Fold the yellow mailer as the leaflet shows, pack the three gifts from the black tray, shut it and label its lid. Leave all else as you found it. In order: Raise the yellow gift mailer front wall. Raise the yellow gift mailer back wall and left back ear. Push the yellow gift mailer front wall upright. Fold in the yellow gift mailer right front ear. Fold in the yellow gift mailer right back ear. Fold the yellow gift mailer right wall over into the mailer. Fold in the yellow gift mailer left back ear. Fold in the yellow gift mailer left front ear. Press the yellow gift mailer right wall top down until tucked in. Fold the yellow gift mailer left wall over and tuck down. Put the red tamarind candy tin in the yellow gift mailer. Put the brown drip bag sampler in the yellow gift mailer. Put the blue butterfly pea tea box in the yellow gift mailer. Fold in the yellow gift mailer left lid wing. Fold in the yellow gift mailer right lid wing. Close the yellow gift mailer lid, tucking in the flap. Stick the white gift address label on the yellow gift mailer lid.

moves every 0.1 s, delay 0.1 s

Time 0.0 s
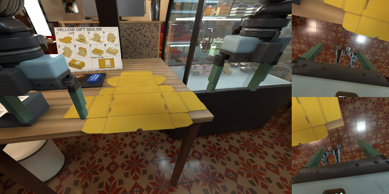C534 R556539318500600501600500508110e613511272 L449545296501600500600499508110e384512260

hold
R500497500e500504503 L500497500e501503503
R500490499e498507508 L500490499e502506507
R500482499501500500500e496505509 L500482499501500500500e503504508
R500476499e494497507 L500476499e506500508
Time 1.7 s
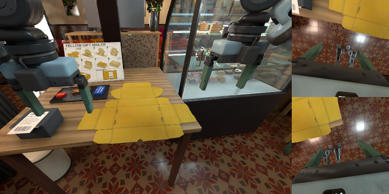C534 R556542326500600500600500508110e609522281 L448548305501600500600499508110e387528271

hold
B503498500
B511492500
B523484500
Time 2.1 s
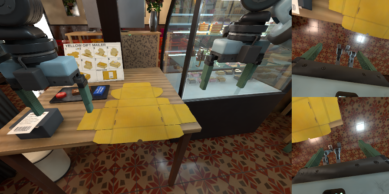C534 R556541326500600501600500508110e609522281 L448548305501600501600499508110e387528271

B535476500
B541472500
B541472500
B536476500
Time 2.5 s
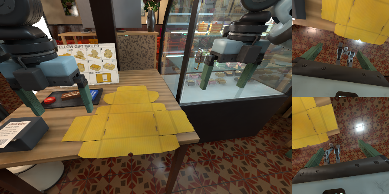C534 R556542326500600501600500508110e607522279 L448548305501600500600499508110e386528268

B526482500
B513491500
hold
hold
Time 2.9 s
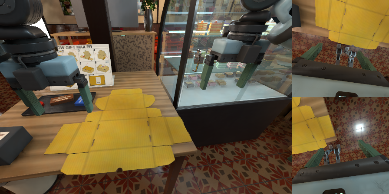C534 R556542326500600500600500508110e608521281 L448548305501600500600499508110e387528270

hold
hold
hold
hold
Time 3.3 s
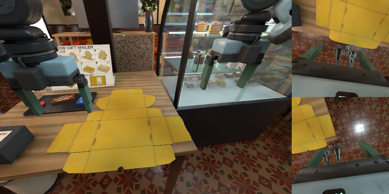C534 R556541326500600501600500508110e609522281 L448548305501600500600499508110e387528271

hold
B500499500
B500493500
B501485501
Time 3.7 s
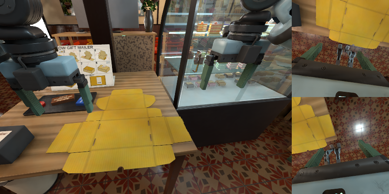C534 R556541326500600501600500508110e609522281 L448548305501600500600499508110e387528271

B502478502
B502475502
B502477501
B501484501
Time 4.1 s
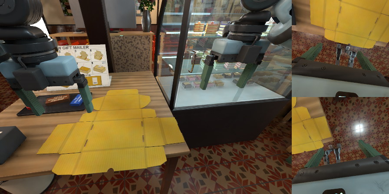C534 R556541326500600501600500508110e607522281 L448548305501600500600499508110e386528271

B501493500
hold
hold
hold
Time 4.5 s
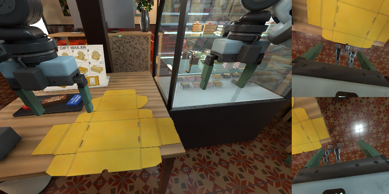C534 R556541326500600501600500508110e609522281 L448548305501600500600499508110e388528271

hold
hold
hold
R486513492502487498493e501496498 L508516521505501492473e494500495
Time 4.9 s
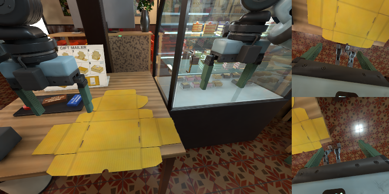C534 R556541326500600501600500508110e609522281 L448548305501600500600499508110e387528271

R473526483503474497486e501492496 L516532542510503484460e490507494
R466531480504469497500e498496500 L518539551511503481460e491520498
R467530481504470497493 L519538551512503480460
R468530481504470496500 L519537551512503480460
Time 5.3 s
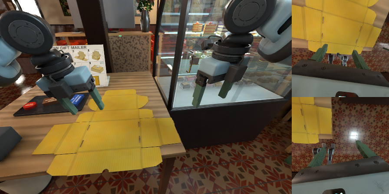C534 R545552320503600507590494542090e609520281 L455561322522597512597477503071e385532270

R467530480504469496493 L518538550512503481460
R466530480504469497500 L517539547512503482460
R467530480504470497493e483508512 L516543542511503483471e504537502
R467530481504470497500e481507512 L511551529508502489500e503534499
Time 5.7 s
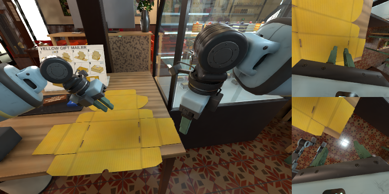C534 R530565311504599515562486577076e603524286 L462577342548584526587452493014e385548272

R466530480504469497493e478508513 L505556515504500494500e502532497
R466530480504470497500 L502545506502500497500
R467532481505470496494 L503532502500500499500
R470537484510473496500 L518515502495500500500
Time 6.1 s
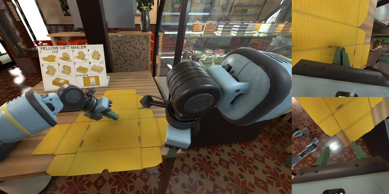C534 R515578303502597523520477595062e594527292 L464597348555578529583445489003e387560271

R475543488516478497500 L535505503489500499500
R485546495523486499500 L546505503486500499500
R494543501526494501500e477520508 L547505503486500499500e544496524
R498526502517499502500e486512504 L546505503486500499500e547495522
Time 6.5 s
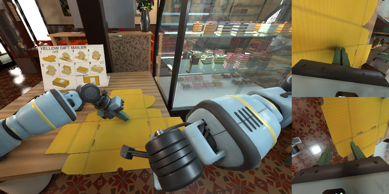C534 R506597299497588548493452587062e582535297 L478599349556581517582443498003e398562278

R499508502506500502500 L543505503486500499500e548496518
R501500502501500501500 L528504501491500500500
R501500501 L512505500
hold
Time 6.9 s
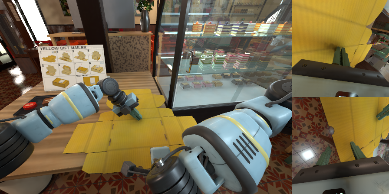C534 R506601300495582557493443582062e578539298 L492599351557582505582443507003e415559285

hold
R503502509
R505502516500499500500
R504493514502499500500
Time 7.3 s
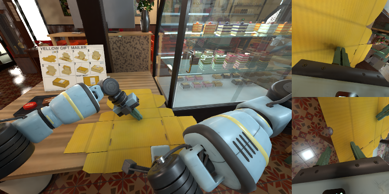C534 R507602302495582557493443582062e579539298 L492599351557582505582443507003e415559286

R501481509504499501492
R499474507502497503500
R499471511500496506487
R499475516495495507500
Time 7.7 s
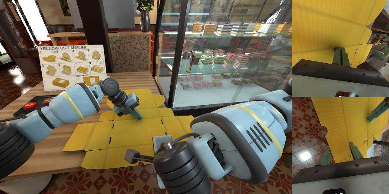C534 R507594305491580559492441580048e584535297 L492599351557582506582443507002e415559286

R498479522490495508493e529491488
R497485527486494509500
R496492532484494510504
R496502535483495510500
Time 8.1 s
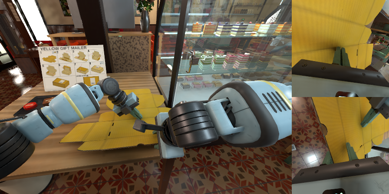C534 R506586314477587544491453588036e595532292 L492599351557582506581442507002e415559286

R497508538483496510503
R497515535486497509500
R497521529488498508500 L502506497498501500500
R496524526493500508500
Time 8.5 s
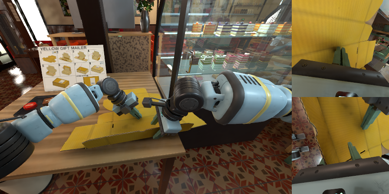C534 R506590326465591520489474596048e599539291 L491599353557582508582442507003e415559286

R495526521496501508500
R496516513
R497503507500501504494
R498487499499502499500e498489501
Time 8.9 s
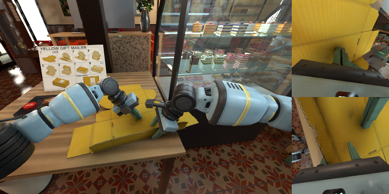C534 R505598331460590514489480597045e598546292 L492599351557582506582443507003e415559285

R499476491497503494487e493479503 L499502496498500500506
R500477479495502490500e488475504 L484483494497499500500
R502484472493502488486 L467466492493495499521
R502493469492502487500 L459458490486487496500
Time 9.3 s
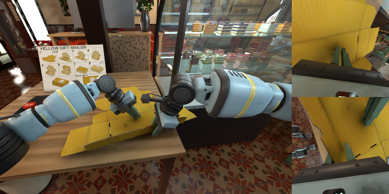C534 R505590325470595511490486598022e596539293 L487594350557582504581443510014e413558285

R503500471492501489493 L459467486478480494527
R502502481493501493493 L463475486474476494500
R502501490 L467480486473475493526
R501500496498500499495 L470482486473475493500e474495487
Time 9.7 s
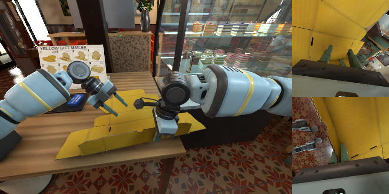C534 R506589315482598502491497600006e591535294 L471580344564577497567446551055e400554280

R500500498 L470484487473476493521
L472485490474476493500
L473487493473476493509
L475489496473477492500
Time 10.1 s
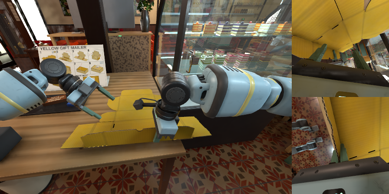C534 R506589314483598501491497600003e591535294 L458573339574567494536469588090e389553274

L477490500472477492504
L480492503472478491500
L482493505472478491500e491501492
L482495507472478490500e491501493
